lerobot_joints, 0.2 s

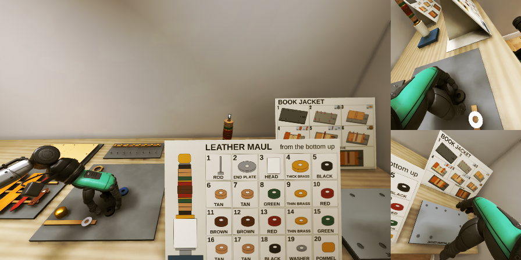R joints 89 110 -54 128 -92 79 -144, 379 -425 251, 0 0 -100, 97 -26 0, 96, tips 15 -12 123, 21 106 124, 4 106 125, -13 107 122, -28 104 102. L joints 30 73 -26 103 108 -73 -49, 424 300 27, -17 -5 -98, -39 92 2, 22, tips 15 -21 124, 15 -73 126, 7 -43 74, -10 -40 66, -22 -39 59. Torso joints 227. Base. Camera 158 6 464, 87 6 -49, 7 -100 -1
{"right_j1.pos": 88.5, "right_j2.pos": 109.8, "right_j3.pos": -54.4, "right_j4.pos": 127.9, "right_j5.pos": -92.2, "right_j6.pos": 78.5, "right_j7.pos": -143.9, "right_grip.pos": 100, "right_thumb_x.pos": 15.0, "right_thumb_y.pos": -12.0, "right_thumb_z.pos": 123.1, "right_index_x.pos": 21.1, "right_index_y.pos": 105.6, "right_index_z.pos": 124.2, "right_middle_x.pos": 4.0, "right_middle_y.pos": 106.3, "right_middle_z.pos": 125.3, "right_ring_x.pos": -12.5, "right_ring_y.pos": 106.7, "right_ring_z.pos": 121.6, "right_little_x.pos": -28.1, "right_little_y.pos": 104.4, "right_little_z.pos": 102.2, "left_j1.pos": 30.3, "left_j2.pos": 73.5, "left_j3.pos": -26.5, "left_j4.pos": 103.0, "left_j5.pos": 108.0, "left_j6.pos": -72.9, "left_j7.pos": -49.0, "left_grip.pos": 23, "left_thumb_x.pos": 15.0, "left_thumb_y.pos": -20.8, "left_thumb_z.pos": 124.2, "left_index_x.pos": 15.0, "left_index_y.pos": -72.9, "left_index_z.pos": 125.5, "left_middle_x.pos": 6.6, "left_middle_y.pos": -43.2, "left_middle_z.pos": 74.0, "left_ring_x.pos": -10.3, "left_ring_y.pos": -39.9, "left_ring_z.pos": 66.0, "left_little_x.pos": -21.6, "left_little_y.pos": -38.6, "left_little_z.pos": 59.1, "t1.pos": 227.4, "forward.pos": 0.0, "left.pos": 0.0, "turn_left.pos": 0.0}

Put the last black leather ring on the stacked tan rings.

{"right_j1.pos": 88.5, "right_j2.pos": 109.8, "right_j3.pos": -54.4, "right_j4.pos": 127.9, "right_j5.pos": -92.2, "right_j6.pos": 78.5, "right_j7.pos": -143.9, "right_grip.pos": 100, "right_thumb_x.pos": 14.9, "right_thumb_y.pos": -12.0, "right_thumb_z.pos": 123.1, "right_index_x.pos": 21.1, "right_index_y.pos": 105.6, "right_index_z.pos": 124.3, "right_middle_x.pos": 3.9, "right_middle_y.pos": 106.3, "right_middle_z.pos": 125.3, "right_ring_x.pos": -12.6, "right_ring_y.pos": 106.7, "right_ring_z.pos": 121.6, "right_little_x.pos": -28.2, "right_little_y.pos": 104.3, "right_little_z.pos": 102.2, "left_j1.pos": 30.0, "left_j2.pos": 73.3, "left_j3.pos": -26.6, "left_j4.pos": 102.8, "left_j5.pos": 107.8, "left_j6.pos": -72.7, "left_j7.pos": -49.3, "left_grip.pos": 23, "left_thumb_x.pos": 14.9, "left_thumb_y.pos": -21.0, "left_thumb_z.pos": 124.2, "left_index_x.pos": 14.9, "left_index_y.pos": -73.0, "left_index_z.pos": 124.8, "left_middle_x.pos": 6.6, "left_middle_y.pos": -43.3, "left_middle_z.pos": 74.1, "left_ring_x.pos": -10.3, "left_ring_y.pos": -40.5, "left_ring_z.pos": 65.2, "left_little_x.pos": -21.1, "left_little_y.pos": -38.6, "left_little_z.pos": 58.7, "t1.pos": 227.4, "forward.pos": 0.0, "left.pos": 0.0, "turn_left.pos": 0.0}
